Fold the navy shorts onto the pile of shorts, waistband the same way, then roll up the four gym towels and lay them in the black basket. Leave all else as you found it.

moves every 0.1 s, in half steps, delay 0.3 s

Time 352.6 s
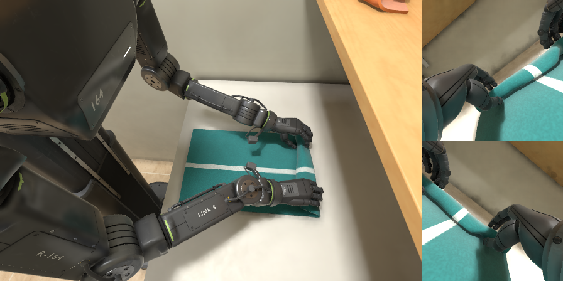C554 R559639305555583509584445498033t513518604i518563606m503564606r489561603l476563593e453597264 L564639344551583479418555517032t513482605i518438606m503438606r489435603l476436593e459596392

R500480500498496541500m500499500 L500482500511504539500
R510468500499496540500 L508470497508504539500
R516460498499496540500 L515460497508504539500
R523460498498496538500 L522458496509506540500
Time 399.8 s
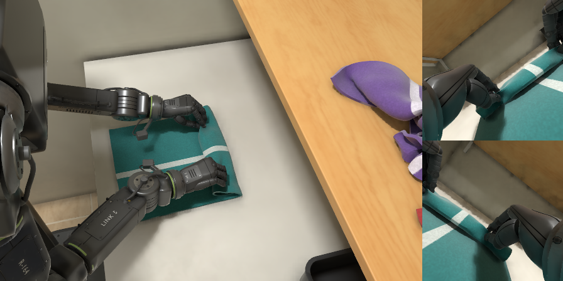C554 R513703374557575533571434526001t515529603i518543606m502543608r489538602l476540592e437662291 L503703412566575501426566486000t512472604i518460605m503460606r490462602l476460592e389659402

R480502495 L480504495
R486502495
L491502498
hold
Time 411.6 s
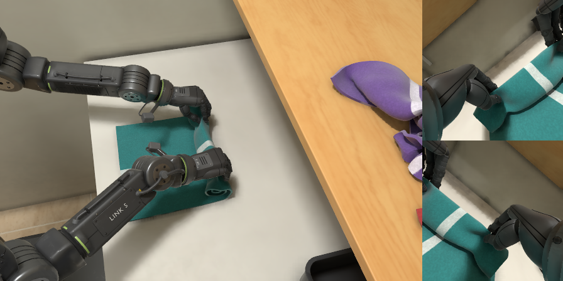C554 R514697374540588527582453532001t514526604i518539604m503540607r489539602l477540592e431661297 L504697411547588497413547487004t512475604i518458606m504459607r489460603l477460592e390662417

R456510488513502468500e445506504 L458504490505496464500
R454514489511500477500e476502477 L456510488505498472500
R456510488508500483500e489502464 L456512488503498481500
R458510488e490500468 L460512487
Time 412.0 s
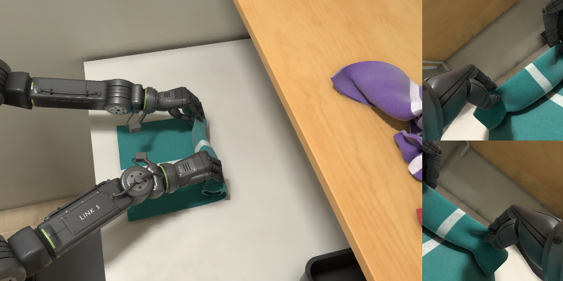C554 R510695373559574533570433524001t514527604i518540605m503540607r489539602l477540592e417663301 L500695410567575500426566486004t512474604i518457606m504458608r489459603l477460592e381663406

R458512488e482500476 L460512487
R460512489500500502500e480500478 L460512489499500502500
R460514489498498507500e480500478 L460514489498500507500
R465516490496498509500e481500480 L465514490499500511500
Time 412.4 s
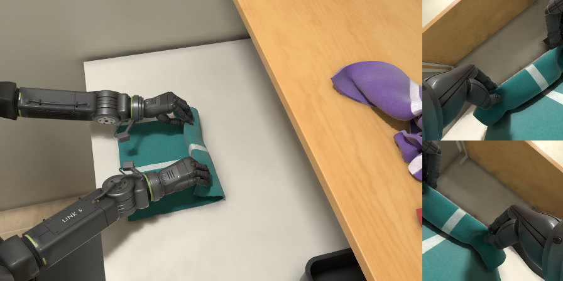C554 R503697371565567535564426522001t514527604i518540605m503541607r489539602l477540592e412664297 L493697408574567502433573487004t512474604i518457606m504458608r489459603l477460592e375663399

R469516491495498512500e480500486 L468516489499502513500
R476516494495498512500e483500492 L475516492500502515500
R482514494495500512500e488500495 L482514494499502513500
R489510497496500509500e495500495 L489510497499500511500
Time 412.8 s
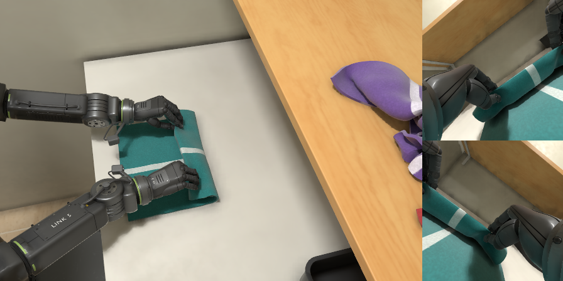C554 R497700369563570535566429523001t514527604i518540605m503540607r489539602l477540592e409664294 L487700407571570502431571486004t512474604i518457606m504458608r489459603l477460592e370663397

Re497500497 L494506500
L496502499499500502500
hold
hold
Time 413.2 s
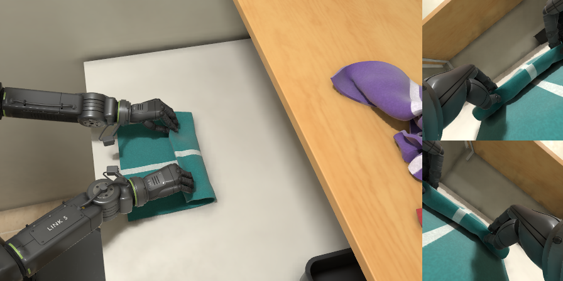C554 R494702369558574533570434525001t514527604i518540605m503540607r489539602l477540592e407664293 L484702406566575501426566486004t512474604i518457606m504458608r489459603l477460592e368662399

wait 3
R497500497
hold
hold
R498498499
hold
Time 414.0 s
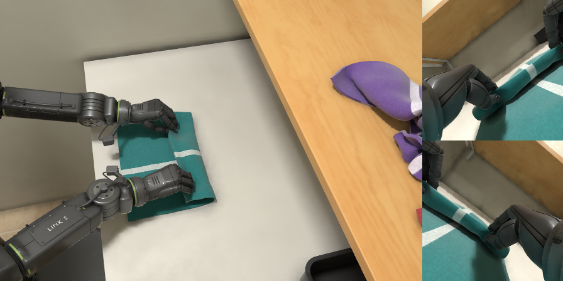C554 R494702369558575533571434525001t514527604i518540605m503540607r489539602l477540592e407664292 L484702406566575500426565486004t512474604i518457606m504458608r489459603l477460592e367662399

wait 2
R493500496493500514500t504536481i497480489m502489492r500502500l499502500e497498497 L491502496498502515500t506463480i496524487m501513491r500500499l499498500
R486500493486498528500t501519493i499497498m501503497r500508500l498510502e512498481 L482502494498502532500t503480492i499507496m500499496r500490501l497489502
R480500495481496540500t499496500i500517501m500520500r499522501l498520501e532496465 L476500494494504543500t501504500i500485501m500486499r500479500l498479501
R477498498480494544500t499487500i500523501m500524500r499520500l501524500 L476498494494504549500t500513501i499483500m500482499r501482499l500479500
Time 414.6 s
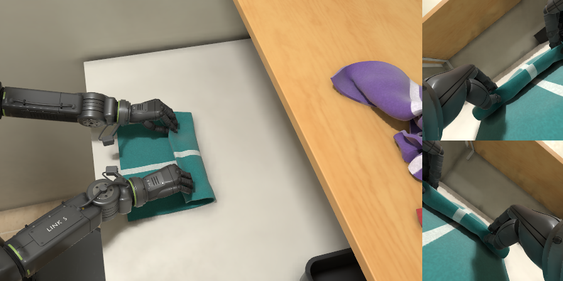C554 R494702368558575533571434525001t514527604i518540605m503540607r489539602l477540592e407664292 L484702406566575500426565486004t512474604i518457606m504458608r489459603l477460592e367662399

R481498499479494547500t499482501i500521499m501520498r501514500 L482496494494504549500t500516501i498480498m500485498r502487498
R488500501479492549500t499487501i500514499m501509498r501509499 L491496496494506549500i499485497m500486498r501491498l501493499
R494500501479494549500t500495500i500505499m500502499l501503499 L497498497494506549500t500504500i500494499m500494499r500495499l501495499
R496498501479494547500t500500501i500501500 L500498498494506551500i501500500r500498500
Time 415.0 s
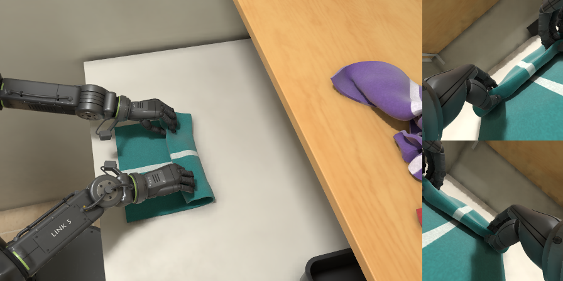C554 R492703367544586527581449530017t513525603i518553606m503557607r488556603l475558593e410663288 L481703405550586498414549486019t513477604i518445607m503445606r489442604l475442593e366661406

R498498500478494545500t500501500 L500498500494504549500t500499500m500501501
R499496502482494542500 L500496500495504545500t500499500
R500490502486496533500 L502490500497504536500
R502484501490496525500 L502484500498504525500i499501501m500501500
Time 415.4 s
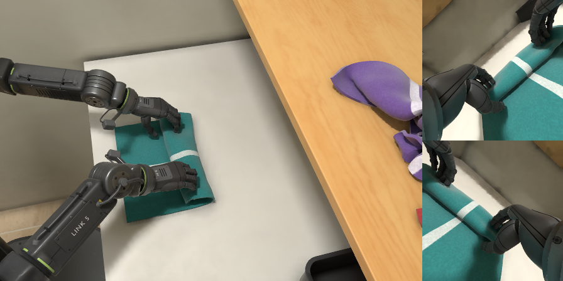C554 R490703367519597517590476537040t513513604i518566605m503566605r489565602l477567592e421662286 L479703405525597494404524487042t512488605i518433605m503434605r490434602l476434592e372661416

R504476501494498516500 L506476500498502517500
R511468501495498514500 L511468501498502515500m500501500
R522464507493500514500 L522464505498502515500i500501500m500501500
R538464511491500515500e559482528 L537464509498502517500
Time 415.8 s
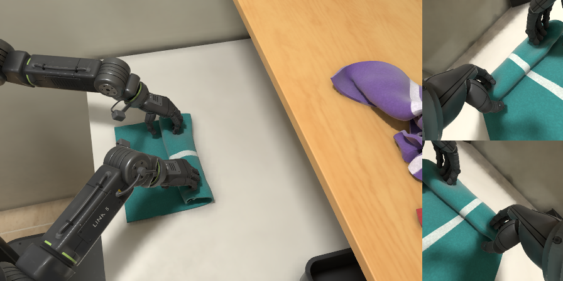C554 R489702367499600509591497541039t513513604i518565605m503566605r489565602l477567592e429661288 L479702405503600492401502489040t512487605i518434605m503434605r490434602l477433592e380661420

R549472514490498517500e576472532 L551472514499502519500
R558482516490498519500e586462530 L558482516497502521500
R556492517493498520500e585456528 L557494514497502521500
R551500514492498518500e577456526 L550500512499502519500
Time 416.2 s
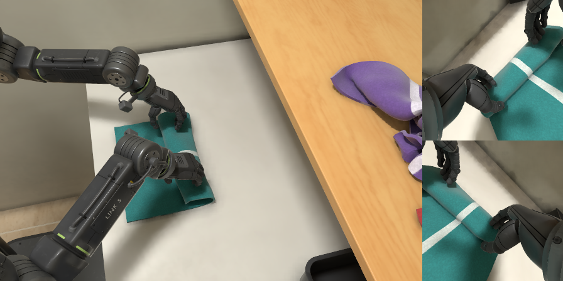C554 R492698368491599506591506541039t513513604i518565605m503566605r489565602l477567592e435659291 L482697405495599490401494490039t512487605i517435606m503435605r490434602l477433592e388660422

R533500508e554468517 L533502508499500513500
R517500504 L517500504500500506500
hold
R500498498
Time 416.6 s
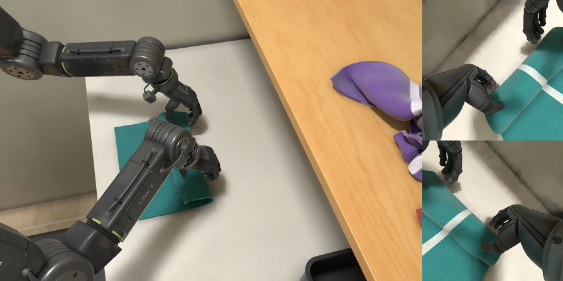C554 R501696371480598500589518542039t513513604i518565605m503566605r489565602l477567592e448653296 L491696408483598489402482491039t512487605i517435606m503435605r490434602l477433592e401658422

hold
hold
R498508499500500502500t500499500r500501500l500501500 L498506499500500502500t500501500i500499500m500499500r500499500l500499500
R496516499499500502500e508494500 L496516499
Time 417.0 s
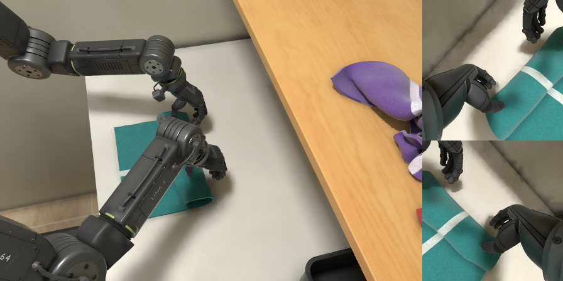C554 R503696371478598499588520542039t513513604i518565605m503566605r489565602l477567592e452651297 L493696408480597489403479491039t512487605i517435606m503435605r490434602l477433592e405657422

R496528499e514490499 L496528499
R498536499499500502500e512492499 L496538499500500502500
R500542498 L498542499
R498544499 L498544499
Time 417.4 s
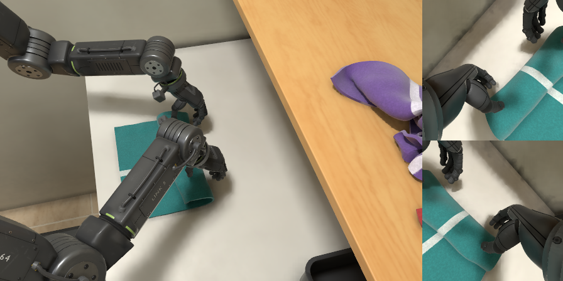C554 R503697371477597499588521542040t513513604i518565605m503566605r489566602l477568592e452651297 L493697408479597489403478491040t512487604i517435606m503435605r490434602l477432592e405657422

R498536499 L498536499
R498526499 L498526499
R498516499 L498514499
R498508499
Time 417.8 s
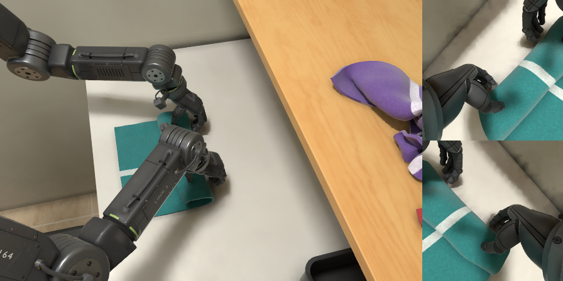C554 R503703371476597498588523542040t513513604i518565605m503566605r489566602l477568592e453650297 L493703408478597489403477491040t512487604i517434606m503434605r490434602l477432592e405657421

Lt500499500
hold
L498502500
Rt500500501
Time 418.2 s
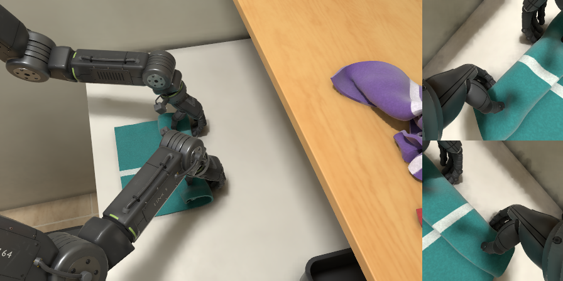C554 R503706371476597499588523542040t512513604i518565605m503566605r489566602l477568592e453650298 L492706408478597489403477491041t512488604i517434606m503434605r490434602l477432592e405658420

Rt500505500i500495500m500495500r500495500l500495500 Lt500495500i500506500m500505500r500505500l500505500
hold
Rm500495500r500495500l500495500 Lt500495500i500506500m500505500r500505500l500505500
R498504499t500504500i500496500m500495500r500495500l500495500 Lt500495500i500506500m500505500r500505500l500505500
Ri500496500m500495500r500495500l500495500 Lt500495500i500506500m500505500r500505500l500505500
Rt500504500i500496500m500495500r500495500l500495500 Lt500495500i500507500m500505500r500505500l500505500
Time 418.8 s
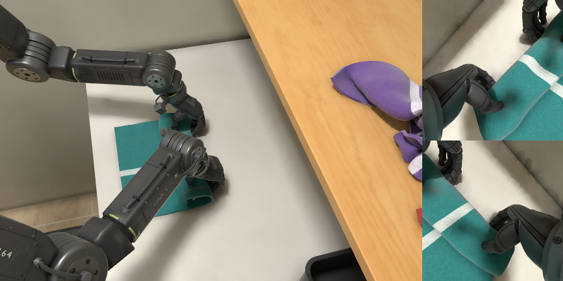C554 R503706371476597498588523542034t512514604i517561605m503561605r489562602l477563592e453650298 L492707408478597489403477491034t513486605i517440606m503439605r490438602l477436592e405658420

Rt501505500i500496500m500495500r500495500l500495500 Lt500494500i500507500m500505500r500505500l500505500
Ri500496500m500495500r500495500l500495500 Lt500493500i500507500m500505500r500505500l500505500
Rt501501500i500496500m500495500r500495500l500495500 Lt500493500i500507500m500505500r500505500l500505500
Ri500495500m500495500r500495500l500495500 Lt500492499i500508499m500506499r500505500l500506500
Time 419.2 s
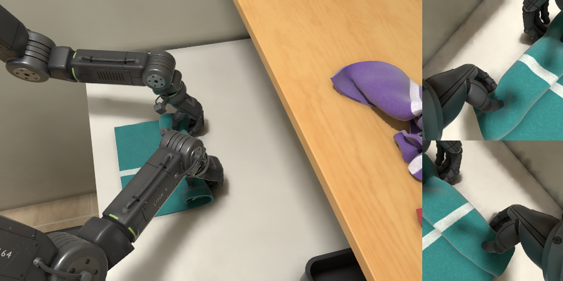C554 R502707371476597498588523542029t512514604i517557605m503556605r489556602l477558592e453650298 L492707408478597489403477491026t513484605i517447606m503444605r490444602l476442592e405658420

Ri500495500m500494500r500495500l500494500 Lt500491499i500508499m500506500r500505500l500506500
Ri500495500m500494500r500495500l500494500 Lt500491499i500508498m500505500r500505500l501506500
Ri500494500m500494499r500494500l501494500 Lt500497499i500507498m500505500r500505500l501506500
Ri500494500m500493499r500494500l501494500 Lm500506499r500505500l500506500
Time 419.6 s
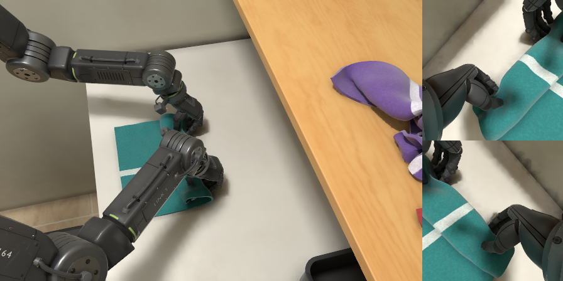C554 R503707371476597498588523542025t512514604i517552605m503551606r489551602l476551592e453650298 L492707408478597489403477491016t513481605i518454606m503451605r490450602l476449592e405658420

Ri500493500m500493499r500494499l500494500 Lm500507499r500506500l500506500
Ri500493499m501494499r501493499l500495500 Lm500506500r500506500l500505500
Rt500503500i500492498m501493499 Lt500495500i499500500m500502500r500506499
Rt500511499m501497499 Lt501477494i499509496m501505497
